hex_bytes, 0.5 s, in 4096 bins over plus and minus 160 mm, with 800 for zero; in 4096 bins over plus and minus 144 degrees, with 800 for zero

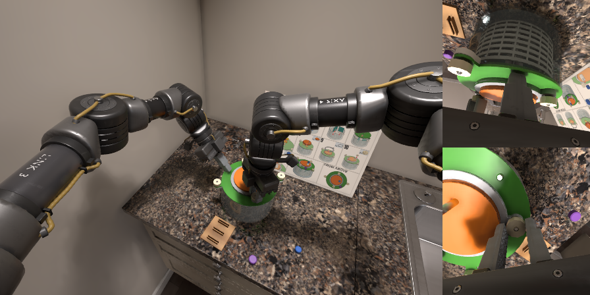R 103 536 359, 1 100 0, 40 0 -92, 24. L 20 552 477, 56 76 -32, 50 0 86, 0. Base. Camera 677, 0 69 72, 100 0 0

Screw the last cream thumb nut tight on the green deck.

7FE7FE8067FD7FDB73FF7800800800800800800FF2800800800
